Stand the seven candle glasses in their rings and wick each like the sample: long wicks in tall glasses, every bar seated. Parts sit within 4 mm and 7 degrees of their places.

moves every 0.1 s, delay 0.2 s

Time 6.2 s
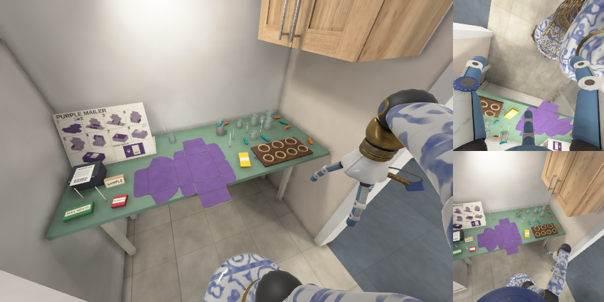C540 R580597320500600500403500477142t500418647i571541647m429541647e547538246 E486540

hold
R500498500
R500494500e500494500
R500487500e500487500
R500481500e500481500
R500476500e500479500
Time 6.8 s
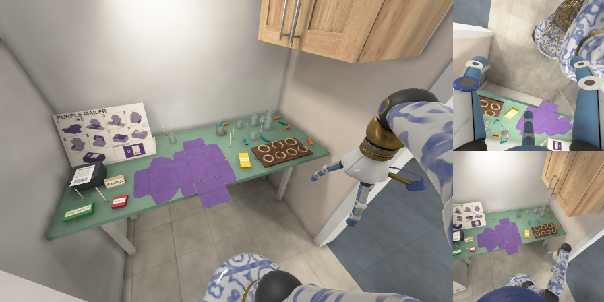C540 R580596320500600500403500477142t500418647i571541647m429541647e547539246 E486540

R500473500e500478501
R500476500e500478501
R500479500e500478500
R500478500e500478500
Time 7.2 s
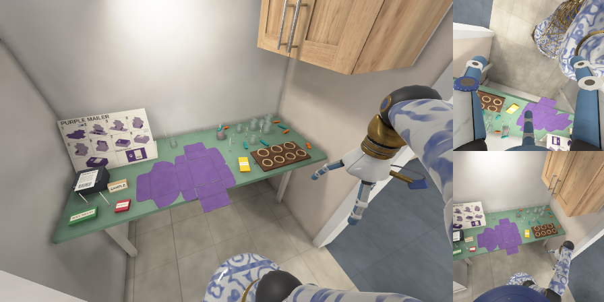C540 R580595320500600501403500477142t500418647i571541647m429541647e547538246 E486540

R500479500e500478500
R500479500e500478500
R500479500e500478500
R500477500e500478500
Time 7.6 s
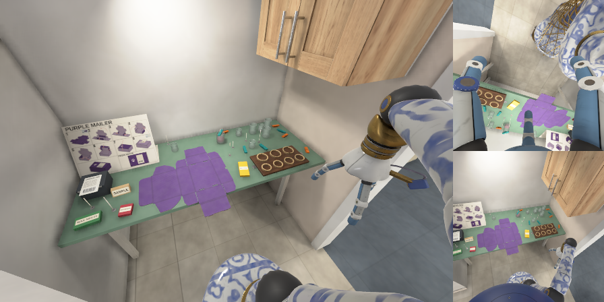C540 R580595320500600501403500477142t500418647i571541647m429541647e547539246 E486540

R500478500e500478500
R500478500e500478500
R500479500e500478500
R500478500e500478500
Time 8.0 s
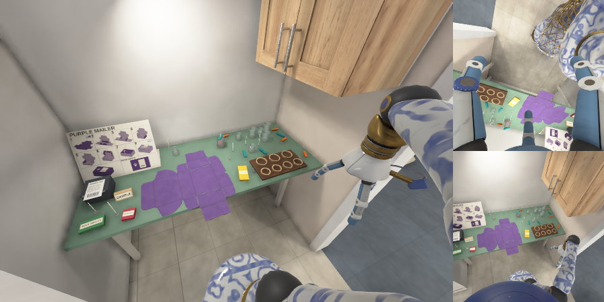C540 R580595320500600501403500477142t500418647i571541647m429541647e547539246 E486540

R500478500e500478500
R500481500e500478500
R500487500e500481500
R500494500e500490500
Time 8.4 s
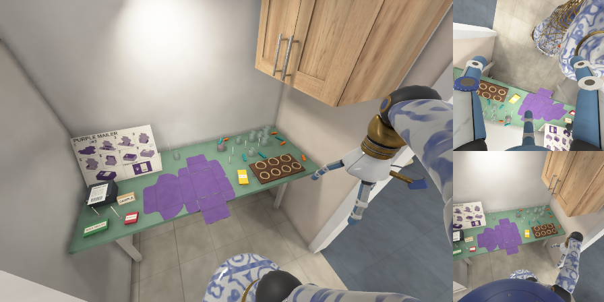C540 R580596320500600500403500477142t500418647i571541647m429541647e547539246 E486540

hold
hold
hold
hold
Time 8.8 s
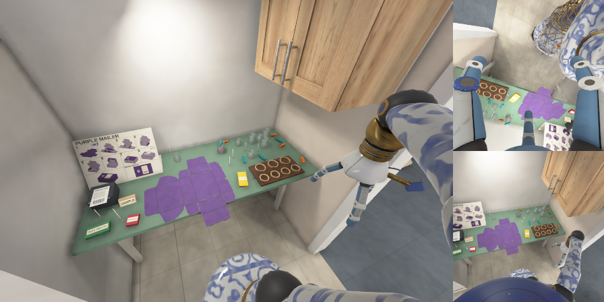C540 R580597320500600500403500477142t500418647i571541647m429541647e547538246 E486540

R492504503500501500500t500504500i496498500m504498500
R481509506500502500500t500510500i492495500m508495500
R468515510500504500500t500512500i490494500m510494500
R458519513500506500500t500510500i491495500m509495500
R450524516500507500500t500507500i491495500m509495500
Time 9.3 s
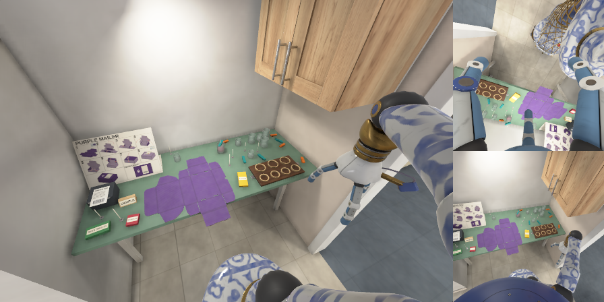C540 R573600322500600500402500480128t500428647i563536647m437536647e546537245 E486540

R446526517500507500500t500505500i491495500m509495500
R444527518501507501500t500505500i491495500m509495500
R443527518501507501500t500506500i491495500m509495500
R443526517501508501500t500507500i491495500m509495500
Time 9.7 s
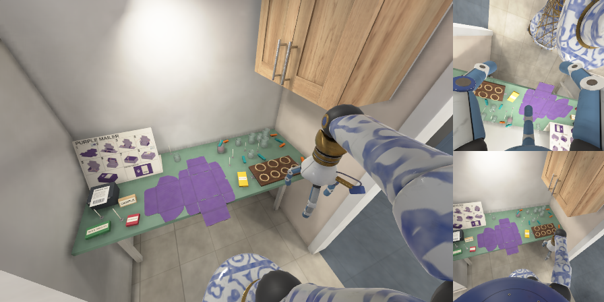C540 R554610328501600500401501489109t500435647i553531647m447531647e543536249 E486540

R443527517500508501500t500508500i490494500m510494500
R443527518500507501500t500508500i490494500m510494500
R443527518501507501500t500508500i490494500m510494500
R442527518501508501500t500508500i496497500m504497500
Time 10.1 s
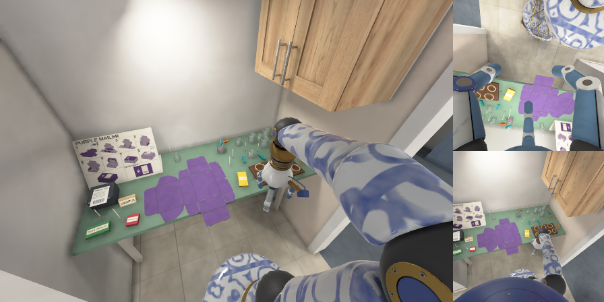C540 R528622336501600500400501501082t500446647i540523647m460523647e536533260 E486540

R443527517501508502500t500508500i495497500m505497500
R443527518501507502500t500511500
R443527518501507501500t500507498i489494497m511494497
R442527518500507501500t500501499i499500499m501500499
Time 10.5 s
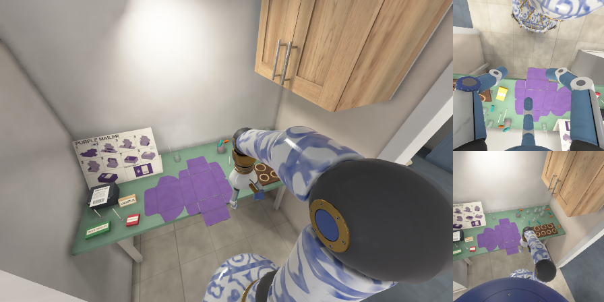C540 R507632343501600500401501511067t500455647i535520647m465520647e526533275 E486540

R443527517500508501500t500502500i499500500m501500500
R447526516501507501500i504502501m496502501
R452523515501506501500
R462517512501505501500m498501500
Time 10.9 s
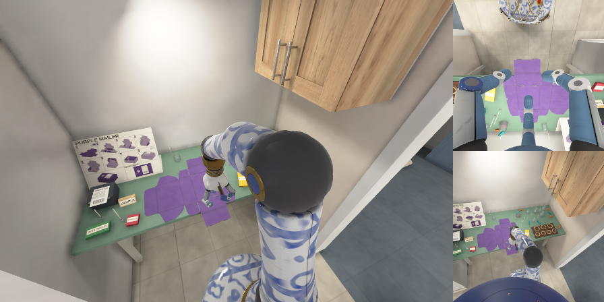C540 R481645350501600499403501523058t500461646i531518646m469518646e511538290 E486540

R473512509501504501500
R487506504
R496502502
hold
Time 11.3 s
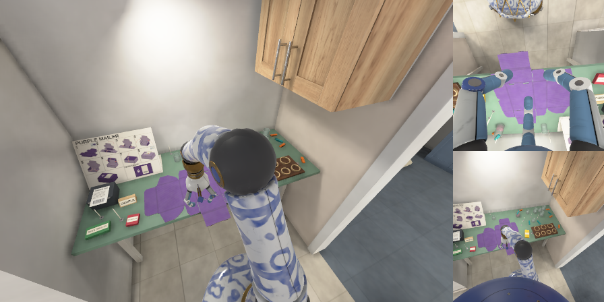C540 R470651354501600500404501528060t500462647i532519646m467519646e503542296 E486540

hold
R500499500
hold
R500499500
R500499500
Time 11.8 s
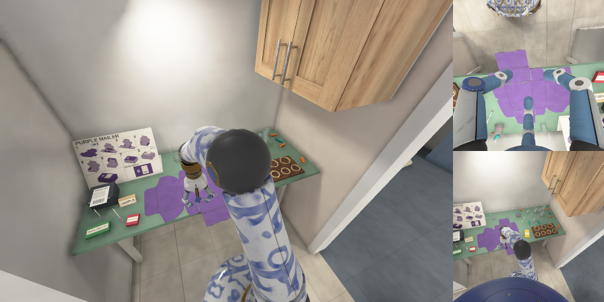C540 R469650354500600500404500528060t500462647i532519646m467519646e503542296 E486540

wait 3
B501500500
B504499500
B509498500
B514496500
B519495500
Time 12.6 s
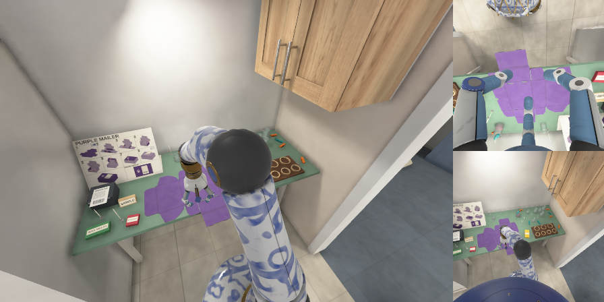C540 R469650354500600500404500528060t500462647i532519646m467519646e503542296 E486540

B524494500
B529494500
R500500501 B532493500
B535492500
